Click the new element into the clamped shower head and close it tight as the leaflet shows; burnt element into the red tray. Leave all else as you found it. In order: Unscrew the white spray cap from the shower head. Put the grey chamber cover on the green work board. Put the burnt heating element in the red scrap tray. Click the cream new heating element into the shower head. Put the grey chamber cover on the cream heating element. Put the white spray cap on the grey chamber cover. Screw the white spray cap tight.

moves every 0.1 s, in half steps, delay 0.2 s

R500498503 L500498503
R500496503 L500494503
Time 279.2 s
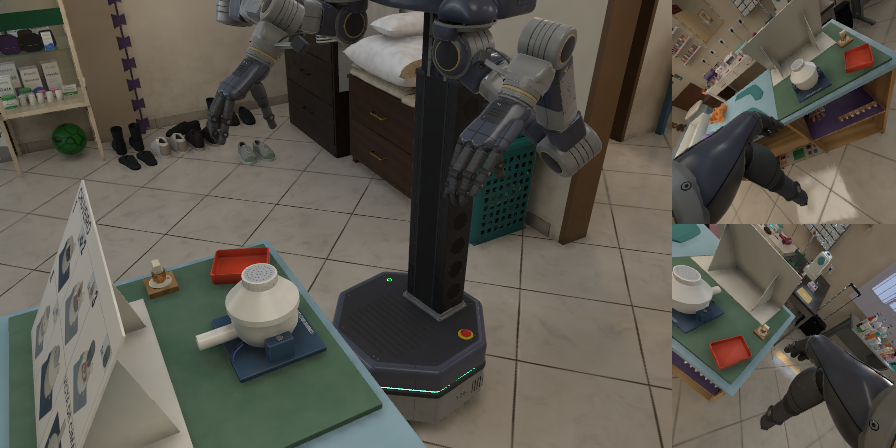C531 R453601512500600500419500441096t515488623i521606624m504606625r487607622l472604602e441556599 L556604454500600500581500559096t515512623i521394624m504394625r487393622l472396602e612611502

R501488504e501490499 L500486503e499488499
R501476504e501476499 L501476504e499478501
R500464503e500466497 L501466504e499466501
R500456503e500460497 L501456504e500458500
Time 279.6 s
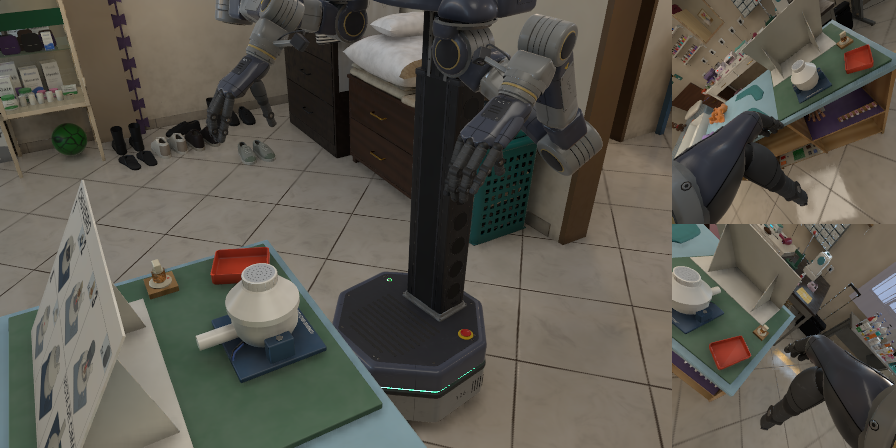C531 R453598512500600500419500441096t515488623i521606624m504606625r487607622l472604602e441553599 L555601454500600500581500559096t515512623i521394624m504394625r487393622l472396602e612608502

R503448503e501456499 L500448503e499452496
R503448503e501456499 L500446503e499450493
R500452503e501456499 L500450503e500454494
R500458503e501460499 L501458501e499460499
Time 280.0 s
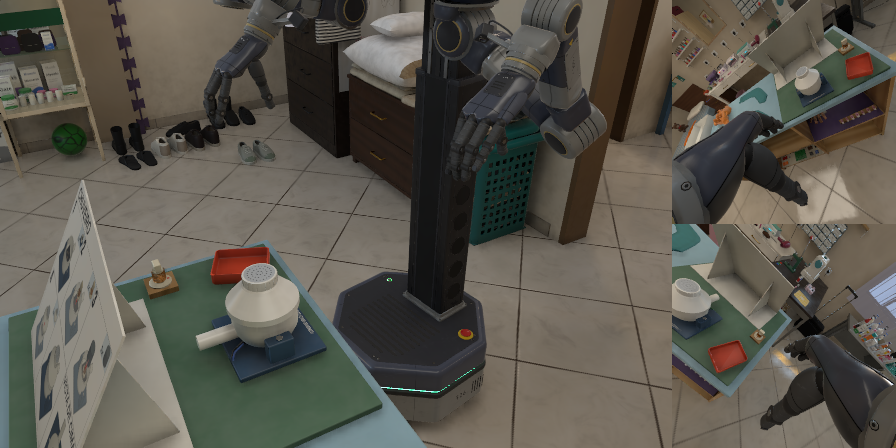C531 R454588512500600500419500441096t515488623i521606624m504606625r487607622l472604602e441544599 L555591454500600500581500559096t515512623i521394624m504394625r487393622l472396602e612598501

R500460503e500462500 L501460501e499462501
R501458504e500460500 L500458503e500460500
R501460504e500462500 L501460504e500462500
R500460503e501462499 L501460504e499462499
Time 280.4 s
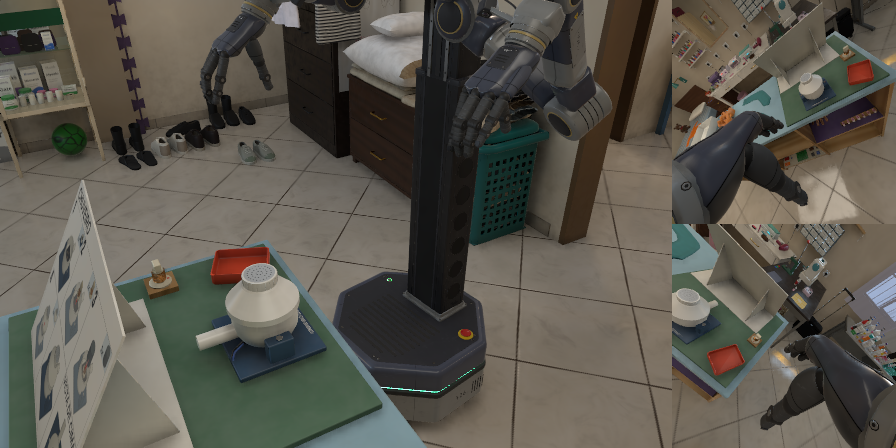C531 R453578512500600500419500441096t515488623i521606624m504606625r487607622l472604602e441534599 L555581453500600500581500559096t515512623i521394624m504394625r487393622l472396602e612589501

R500460503e500464497 L500460503e499462499
R501460504e499462499 L500460503e499460499
R501460504e500462500 L500460503e500460500
R500460503e501462499 L501460504e500462500
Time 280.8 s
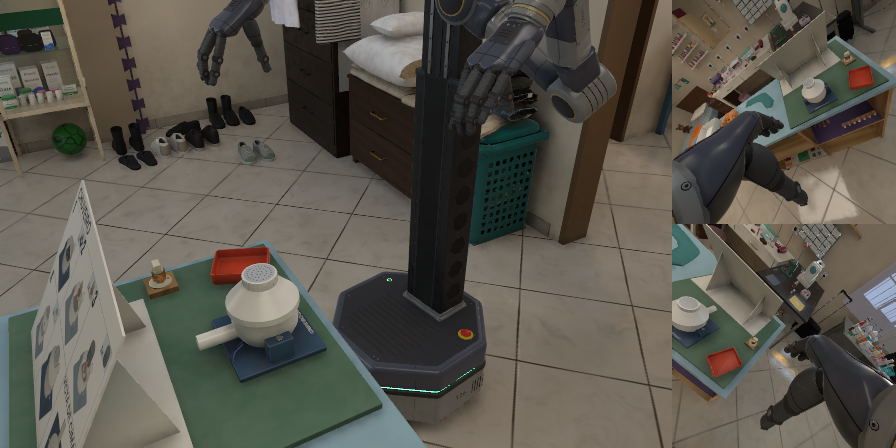C531 R454570512500600500419500441096t515488623i521606624m504606625r487607622l472604602e441526599 L555573454500600500581500559096t515512623i521394624m504394625r487393622l472396602e612580501

R500462503e501464499 L501460504e499464499
R501462504e501464499 L501460504e499464499
R501462504e499464499 L500462503e499464499
R500462503e499464499 L500462503e499462501
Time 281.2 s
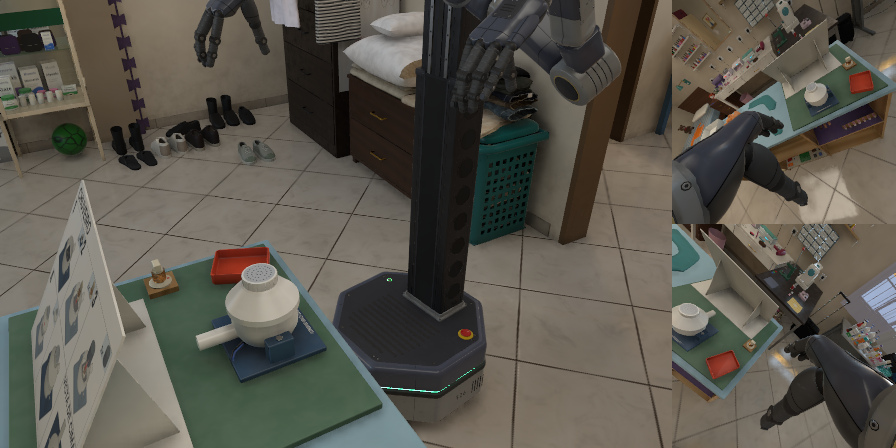C531 R453561512500600500419500441096t515488623i521606624m504606625r487607622l472604602e441517599 L556564454500600500581500559096t515512623i521394624m504394625r487393622l472396602e612572501

R500464503e499462499 L500464503e500464503
R501470504e499466499 L501470504e500468506
R501482504e499478499 L501480504e500478503
Le497492500
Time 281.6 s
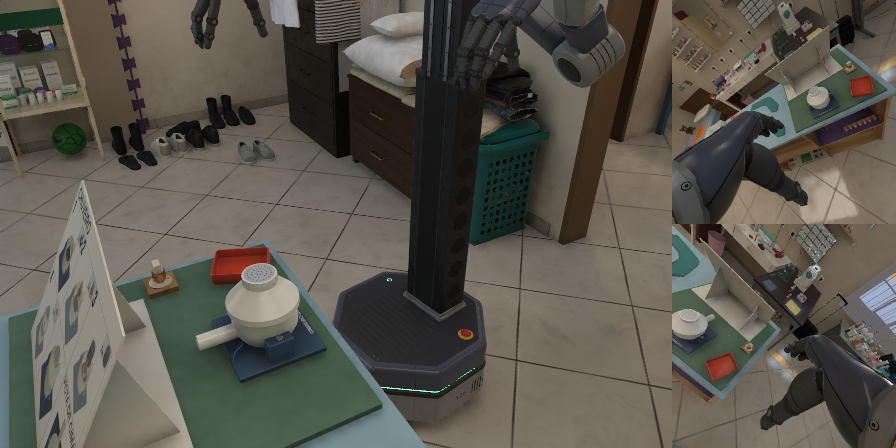C531 R453554512500600500419500441096t515488623i521606624m504606625r487607622l472604602e441509599 L556557454500600500581500559096t515512623i521394624m504394625r487393622l472396602e612564502

R500498503
hold
hold
hold
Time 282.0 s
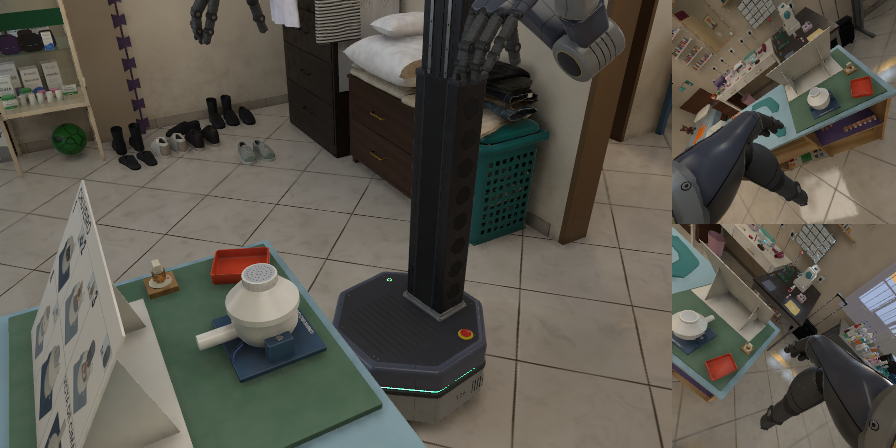C531 R453553511500600500419500441096t515488623i521606624m504606625r487607622l472604602e441508599 L556556453500600500581500559096t515512623i521394624m504394625r487393622l472396602e612563502

hold
B502505499
B505512497
B509520495
B512528494
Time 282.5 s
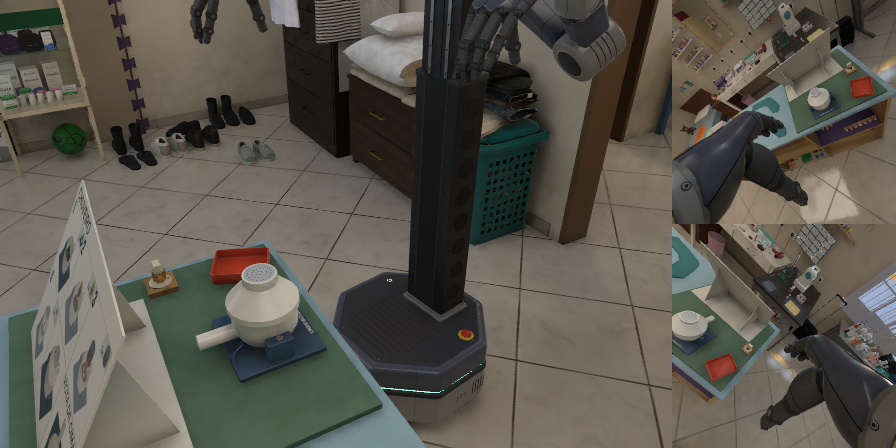C531 R453553511500600500419500441096t515488623i521606624m504606625r487607622l472604602e441508597 L555555452500600500581500559096t515512623i521394624m504394625r487393622l472396602e612563500

B515535493
B518541491
B520546490
B522550489
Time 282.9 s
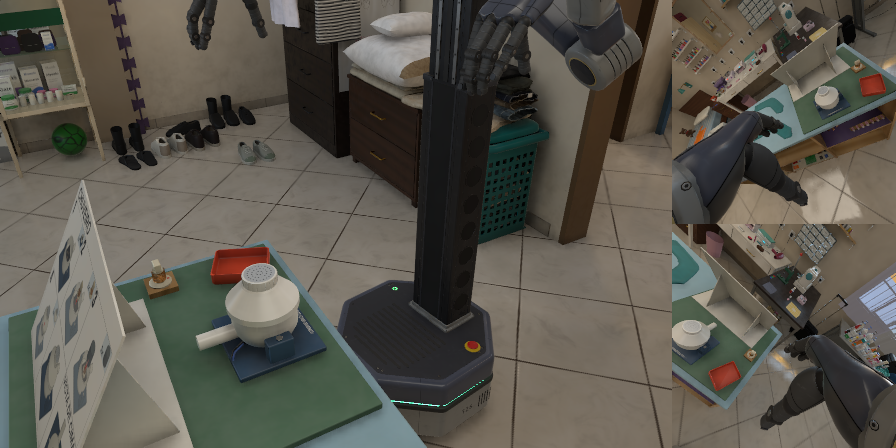C531 R455553496500600500418500443096t515488623i521606624m504606625r487607622l472604602e445508584 L555556435500600500582500557096t515512623i521394624m504394625r487393622l472396602e613563482

B524553488
B525556487
B525558487
B525558487
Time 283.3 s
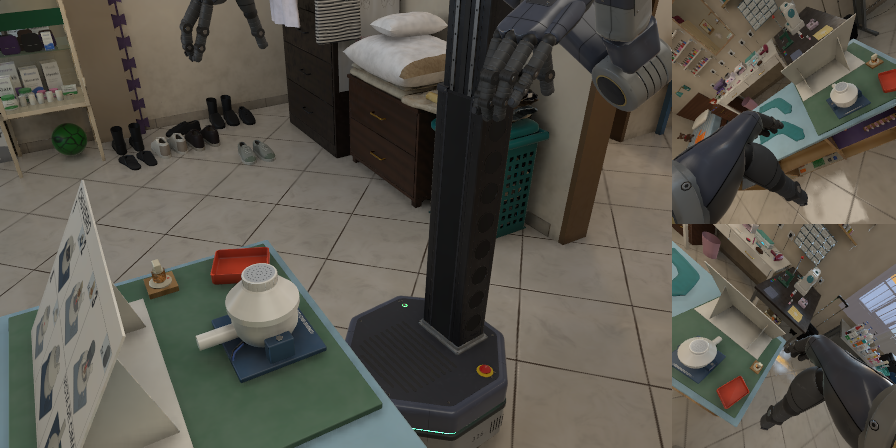C531 R456553475500600500416500446096t515488623i521606624m504606625r487607622l472604602e449508562 L555556410500600500584500554096t515512623i521394624m504394625r487393622l472396602e614563455

B525556488
B524554488
B522552488
B520548489
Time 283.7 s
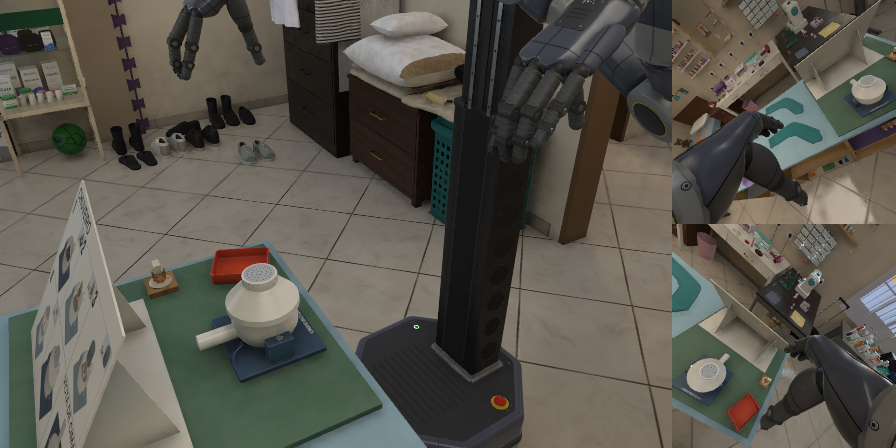C531 R458553451500600500414500449096t515488623i521606624m504606625r487607622l472604602e453508540 L553556383500600501586500551096t515512623i521394624m504394625r487393622l472396602e614563426

B519542491
B516536492
B513530493
B510523495
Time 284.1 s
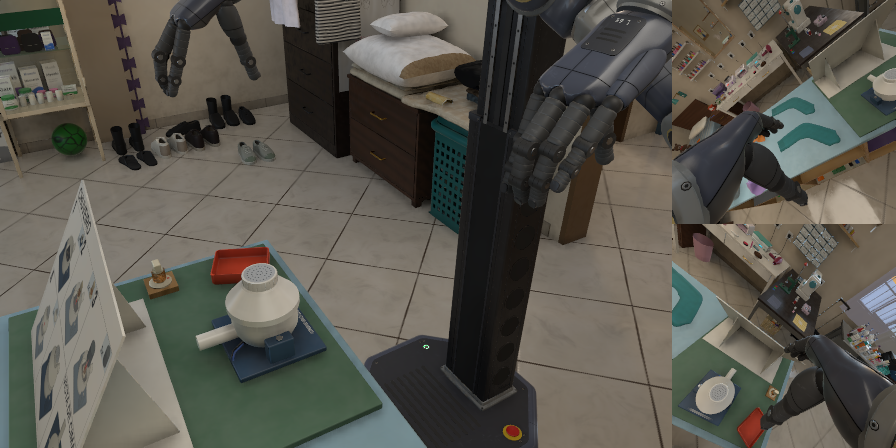C531 R458553433500600500412500452096t515488623i521606624m504606625r487607622l472604602e456508523 L551556362500600501588500548096t515512623i521394624m504394625r487393622l472396602e614563404

B507515497
B503507498
hold
hold
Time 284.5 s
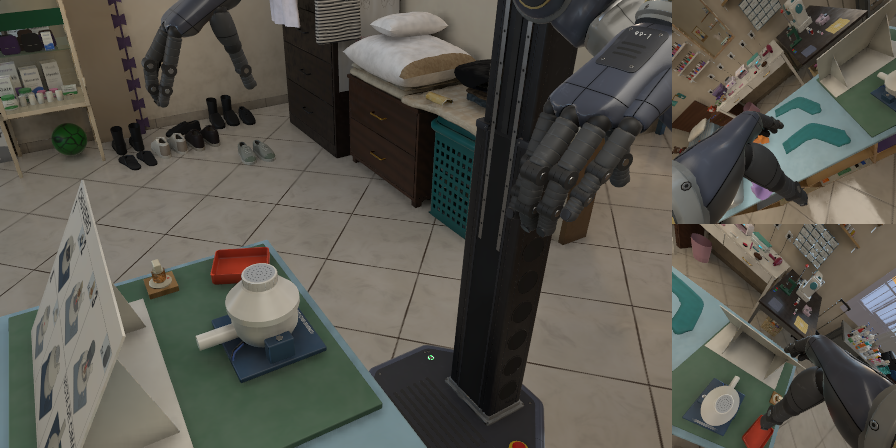C531 R457553427500600500412500453096t515488623i521606624m504606625r487607622l472604602e457508516 L550556355500600501588500547096t515512623i521394624m504394625r487393622l472396602e613563395

hold
hold
hold
E498504
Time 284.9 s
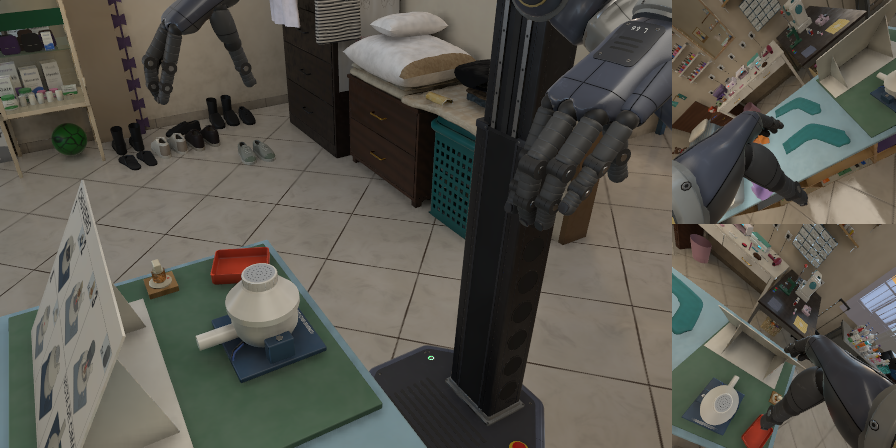C531 R457553428500600500412500453096t515488623i521606624m504606625r487607622l472604602e457508516 L550556356500600500588500547096t515512623i521394624m504394625r487393622l472396602e613563395

E491524
E480554
E470582
R501498506 E466593
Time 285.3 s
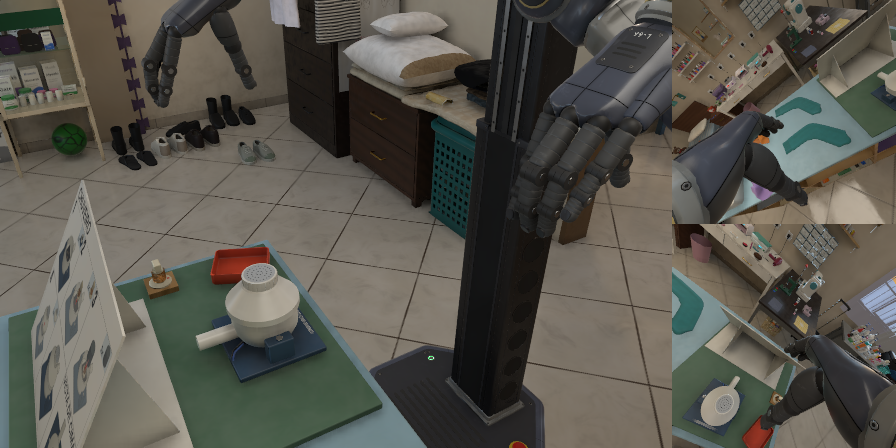C531 R457553427500600500412500453096t515488623i521606624m504606625r487607622l472604602e457508516 L550556355500600500588500547096t515512623i521394624m504394625r487393622l472396602e613563395

E470583
E480554
hold
hold
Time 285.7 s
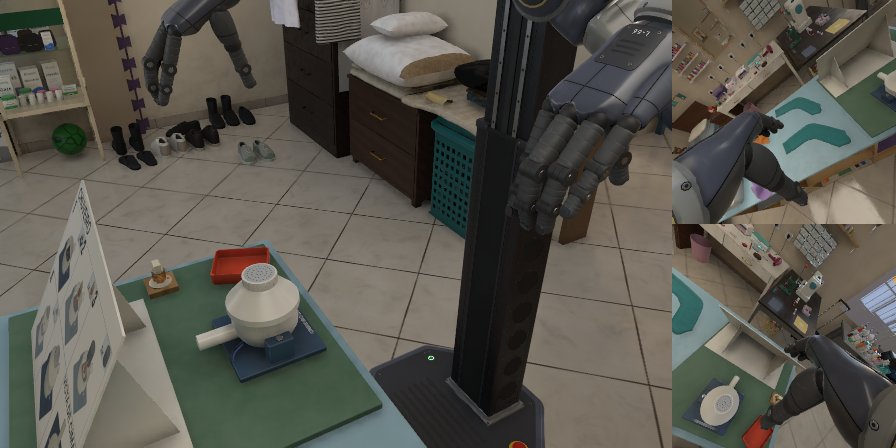C531 R457553427500600500412500453096t515488623i521606624m504606625r487607622l472604602e457508516 L550556355500600500588500547096t515512623i521394624m504394625r487393622l472396602e613563395

hold
hold
hold
hold
hold
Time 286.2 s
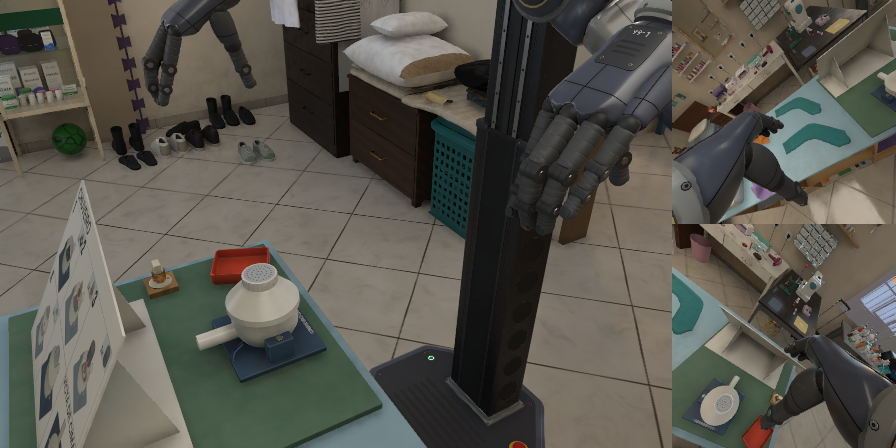C531 R457553427500600500412500453096t515488623i521606624m504606625r487607622l472604602e457508516 L550556355500600500588500547096t515512623i521394624m504394625r487393622l472396602e613563395

Rr500499500
Ri501500500m501500500r500480501l501492504
Ri502500500m502500500r501448487l503463506
Ri502500500r502438457l507439486
Rr502459447l506447460
Rr502486461l505474456
Rr501499488l500496474
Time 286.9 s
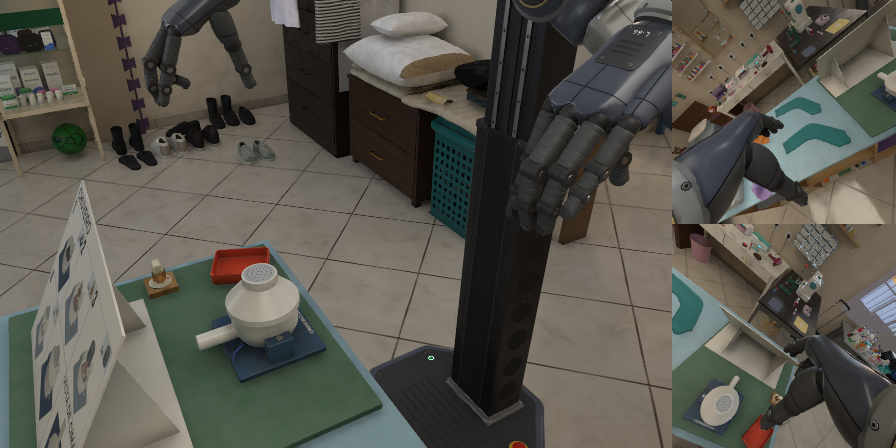C531 R457553427500600500412500453096t515488623i523605624m506606625r489545594l476551600e457508516 L550556355500600500588500547096t515512623i521394624m504394625r487393622l472396602e613563395

Rr500500498l500500492
Rr500500498
Rr500500498l501500498 Lr500502500
Rr500500498 Li501500500m501500500r500520501l501508504
